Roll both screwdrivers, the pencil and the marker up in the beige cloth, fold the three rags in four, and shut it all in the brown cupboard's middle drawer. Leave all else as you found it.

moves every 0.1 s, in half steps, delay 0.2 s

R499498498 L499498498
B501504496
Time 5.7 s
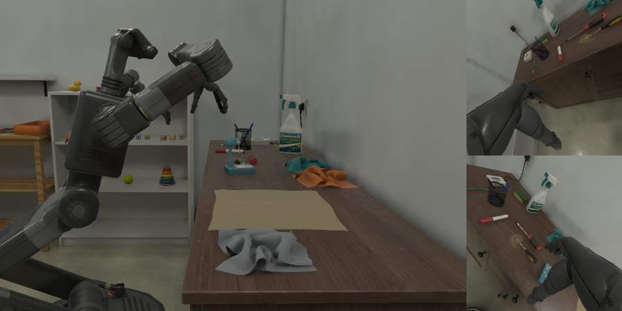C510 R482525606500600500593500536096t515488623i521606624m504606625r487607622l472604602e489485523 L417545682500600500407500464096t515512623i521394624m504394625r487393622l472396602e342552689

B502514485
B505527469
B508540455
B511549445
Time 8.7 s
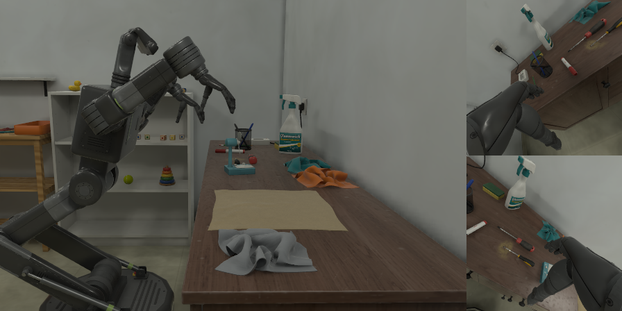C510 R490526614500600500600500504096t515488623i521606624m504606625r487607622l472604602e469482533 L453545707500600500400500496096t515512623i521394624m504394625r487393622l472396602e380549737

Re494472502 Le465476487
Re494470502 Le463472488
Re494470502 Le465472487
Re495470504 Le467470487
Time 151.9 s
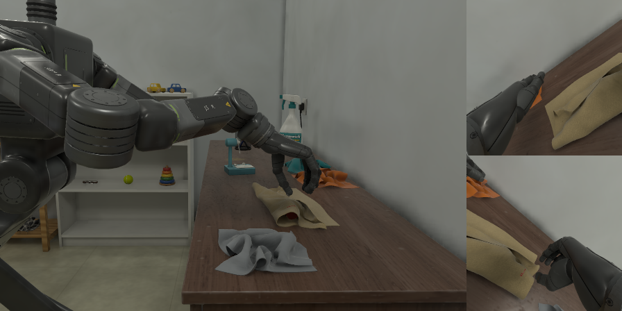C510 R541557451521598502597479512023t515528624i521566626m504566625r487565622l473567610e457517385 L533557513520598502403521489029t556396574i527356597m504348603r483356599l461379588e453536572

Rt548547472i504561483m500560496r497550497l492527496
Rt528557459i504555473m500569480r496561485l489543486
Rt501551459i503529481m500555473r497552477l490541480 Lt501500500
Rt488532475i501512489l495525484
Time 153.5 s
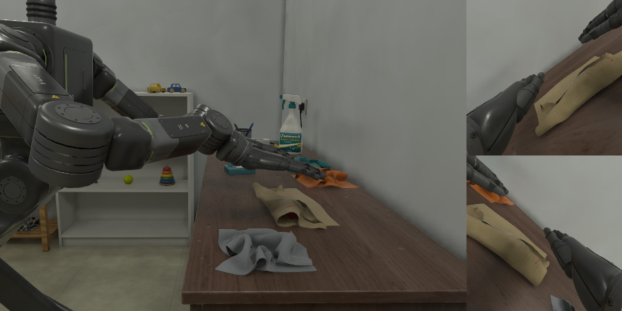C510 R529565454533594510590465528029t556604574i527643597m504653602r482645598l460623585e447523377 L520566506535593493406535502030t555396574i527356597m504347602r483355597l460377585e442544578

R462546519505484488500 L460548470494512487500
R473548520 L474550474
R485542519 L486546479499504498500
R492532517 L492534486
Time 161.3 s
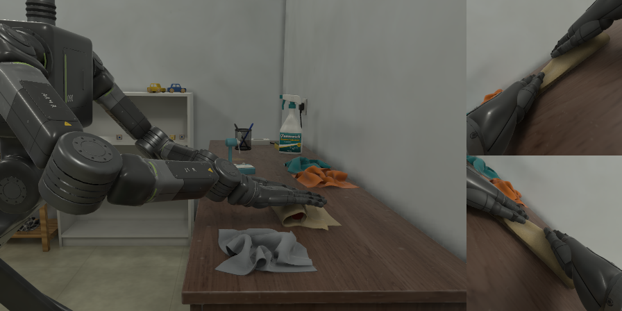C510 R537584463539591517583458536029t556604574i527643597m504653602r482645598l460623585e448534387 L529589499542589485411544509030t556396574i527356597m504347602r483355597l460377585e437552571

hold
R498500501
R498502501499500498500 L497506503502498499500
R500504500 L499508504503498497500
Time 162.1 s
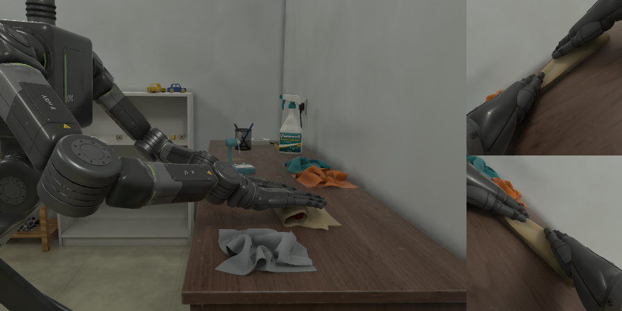C510 R537585463541590518582456536029t556604574i527643597m504653602r482645598l460623585e447536388 L529589499546588488412547508030t555396575i527356597m504347602r483355597l460377585e436553569

Lt499501502
R500500500
R500502500
L499506504
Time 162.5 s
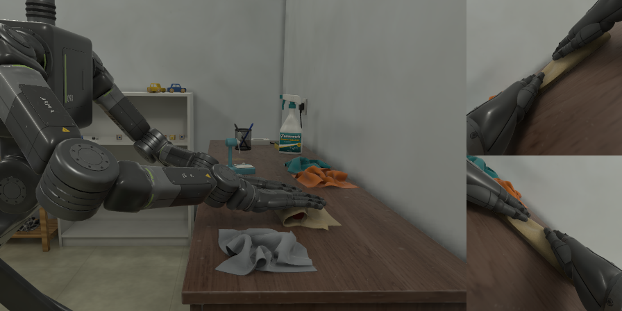C510 R538586463542589518582455536029t556604574i527643597m504653602r482645598l460623585e447537388 L530589499547588489413548508029t555396574i527356597m504347602r483355597l460377585e436554569

hold
R500502500
Rt501500500
L497506503
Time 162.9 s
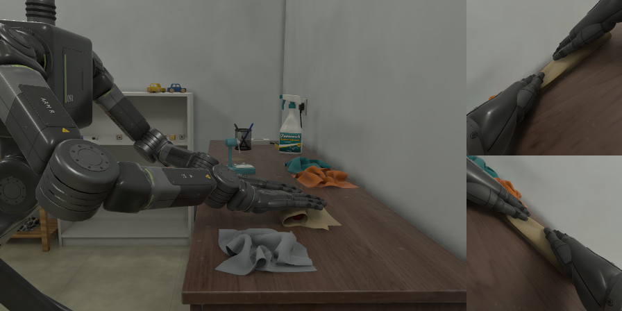C510 R538586463542589518582455536029t555604574i527643597m504653602r482645598l460623585e447537388 L530589500547588489413548508030t555396574i527356597m504347602r483355597l460377585e436554569

Rt501499501
hold
Rt500499501
Rt501499501
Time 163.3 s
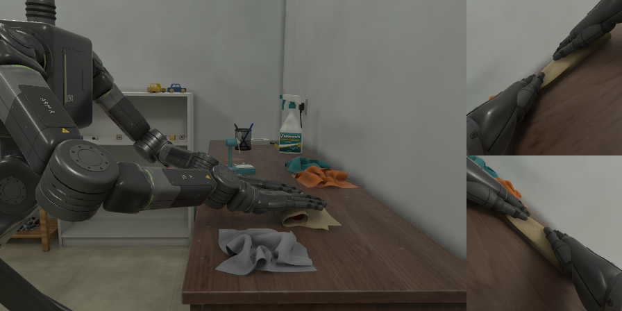C510 R538586463542589518582455536029t556604574i527643597m504653602r482645598l460623585e446538388 L529589500547588489412548508030t555396574i527356597m504347602r483355597l460377585e436554569

Rt500499501
R498502501
hold
R501502502
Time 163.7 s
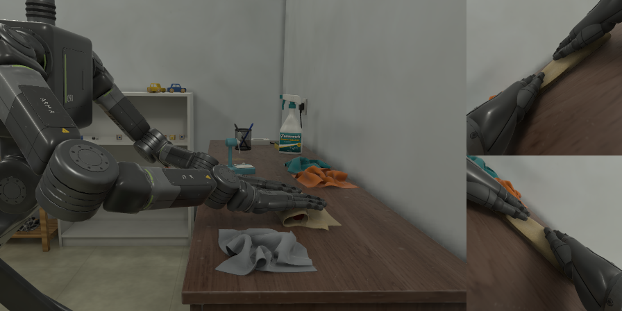C510 R538586463542589518582455535029t556604574i527643597m504653602r482645598l460623585e446538388 L529589500547588490412548508030t555396574i527356597m504347602r483355597l460377585e436554569

R502502501t500499502 L501506504
R505502503 L505506505
R509502502 L510508505
R513504502 L514508504
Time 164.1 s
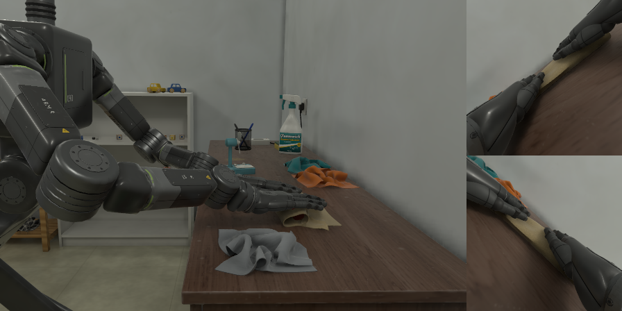C510 R538586463542589518582454535029t555604574i527643597m504653602r482645598l460623585e447538389 L530589500547588490413548509030t556396574i527356597m504347602r483355597l460377585e436553569

R515504502t500499502 L514506504
R516504504 L516506506
R516504504 L516508506
R518504503 L516506506
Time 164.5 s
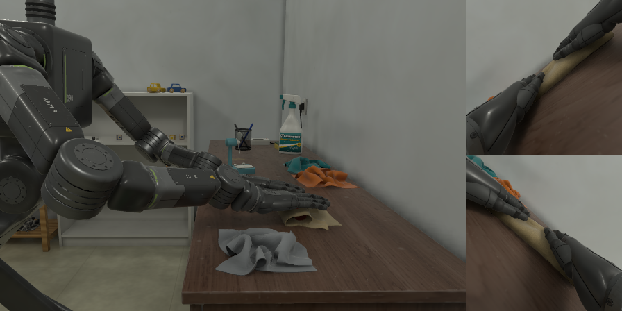C510 R541586464542589518582454535029t556604574i527643597m504653602r482645598l460623585e448537390 L533589500547588490412548508030t555396575i527356597m504347602r483355597l460377585e438553568

R518504503 L516506506
R520506503498500501500t499499502 L516506506
R517506501 L516508506
R517508501 L516506506t500501501
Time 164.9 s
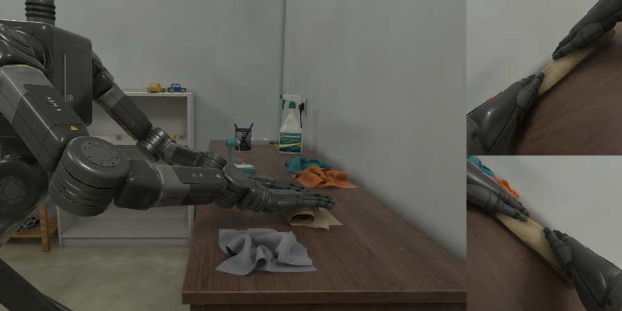C510 R544586464542589519581454536029t556604574i527643597m504653602r482645598l460623585e450537392 L536589501547588490412547508030t555396575i527356597m504347602r483355597l460377585e440552567

R517506501 L516506506
R517506501 L516508506
R517506501t499499503 L518506503t500500501
R517506501 L516506504
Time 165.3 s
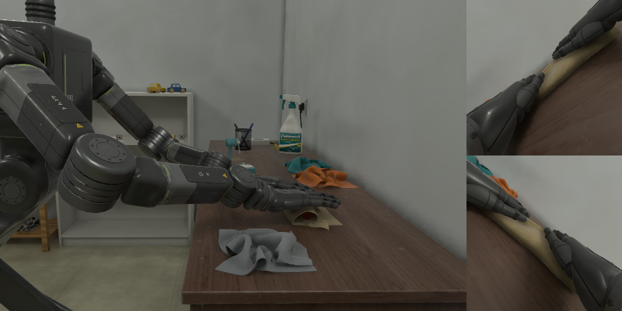C510 R548585465542589519581454536029t556604574i527643597m504653602r482645598l460623585e452536394 L540589501547588490412547508030t555397575i527356597m504347602r483355597l460377585e441551566

R517506501 L516506504
R516506499 L516506506
R516506499t500499501 L518508505t501500500
R518506499t500500501 L518508505
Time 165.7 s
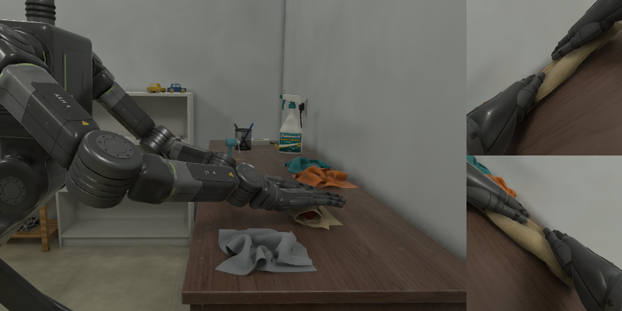C510 R551585465542589519581454536030t556603575i527643597m504653602r482645598l460623585e455535396 L542589502546588490412547509030t556396575i527356597m504347602r483355597l460377585e443550564

R519506501t498500501 L516508506t499500500
R519506501t498501501 L516508506t497499501
R518506499t499500500 L517508508t496499501
R516504499t498500500 L514506506t494498501
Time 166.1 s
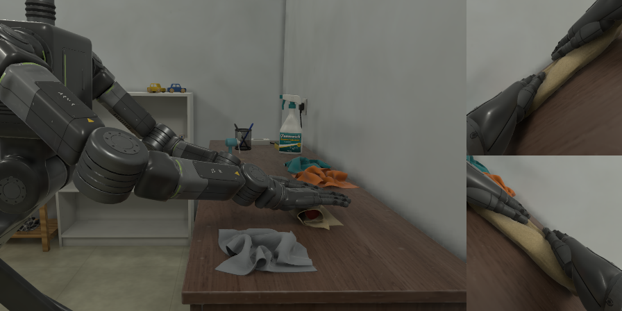C510 R554585466542589518581454536030t557603575i527643597m504653602r482645598l460623585e457534399 L546589502546588490412547508030t558397574i527356597m504347602r483355597l460377585e445549563

R513504501t498501500 L512506507t497499501
R509502502 L510508505t500501500
R507500502 L506508507t499500500
L501508504t501501500
